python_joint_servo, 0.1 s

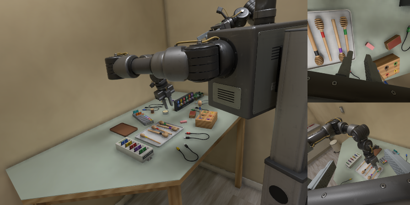R joints 90 37 -35 144 -70 -2 -41, 394 -45 505, 33 88 -35, 93 -36 -4, 110. L joints 87 29 -93 105 -71 -3 -13, 516 125 144, 7 -27 -96, 3 -96 27, 27. Torso joints 765. Base. Camera -371 644 543, 85 -40 -34, -46 -88 -11
right.servo_j([1.569, 0.640, -0.610, 2.520, -1.217, -0.036, -0.716])
right.gripper.move(0.110)
left.servo_j([1.525, 0.514, -1.616, 1.839, -1.236, -0.060, -0.221])
left.gripper.move(0.027)
torso.move(0.765)
base.move(0.000, 0.000, 0.000)

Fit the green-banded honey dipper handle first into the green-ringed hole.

right.servo_j([1.564, 0.640, -0.610, 2.522, -1.217, -0.039, -0.718])
left.servo_j([1.549, 0.453, -1.711, 1.686, -1.236, 0.062, -0.193])
torso.move(0.767)
